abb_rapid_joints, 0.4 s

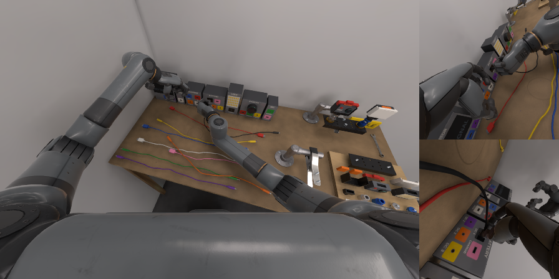R joints 22 12 -43 73 -61 -22 7, 679 3 907, 92 -30 -23, 32 95 1, 0, tips 21 43 124, 25 57 121, 6 35 77, -12 33 68. L joints 41 41 -28 90 73 -71 -24, 645 150 976, 0 -6 -100, -52 85 -5, 19, tips 17 -22 108, 26 -71 109, 6 -44 75, -13 -40 66. Torso joints 699. Base. Head 0 58. Camera 119 0 1439, 53 0 -85, 0 -100 0
T_ROB_R: MoveAbsJ [22.0,12.2,-43.1,73.5,-60.7,-22.4,7.2], vmax, fine, tool0;
T_ROB_R: g_MoveTo 0.0;
T_ROB_R: Set_thumb [20.8,43.1,124.0];
T_ROB_R: Set_index [24.5,57.3,121.5];
T_ROB_R: Set_middle [5.6,34.8,76.7];
T_ROB_R: Set_ring [-12.4,33.0,68.0];
T_ROB_L: MoveAbsJ [40.8,41.4,-27.9,90.1,73.5,-70.9,-24.3], vmax, fine, tool0;
T_ROB_L: g_MoveTo 19.0;
T_ROB_L: Set_thumb [17.2,-21.8,107.9];
T_ROB_L: Set_index [26.1,-70.8,109.2];
T_ROB_L: Set_middle [5.6,-43.6,74.5];
T_ROB_L: Set_ring [-13.1,-40.3,66.4];
Set_torso [699.0];
Set_base [0.0,0.0,0.0];
Set_head [-0.1,58.1];

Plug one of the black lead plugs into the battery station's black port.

T_ROB_R: MoveAbsJ [22.1,12.2,-42.9,73.1,-61.2,-22.2,7.6], vmax, fine, tool0;
T_ROB_R: g_MoveTo 2.1;
T_ROB_R: Set_thumb [29.8,29.2,123.8];
T_ROB_R: Set_index [25.4,63.9,120.4];
T_ROB_R: Set_middle [5.6,34.7,76.7];
T_ROB_R: Set_ring [-12.1,33.0,68.0];
T_ROB_L: MoveAbsJ [40.9,41.3,-28.0,89.9,73.4,-70.9,-24.3], vmax, fine, tool0;
T_ROB_L: g_MoveTo 19.2;
T_ROB_L: Set_index [25.8,-70.0,109.2];
T_ROB_L: Set_middle [5.6,-43.7,74.5];
T_ROB_L: Set_ring [-13.1,-40.3,66.6];
Set_base [-0.1,0.0,0.0];
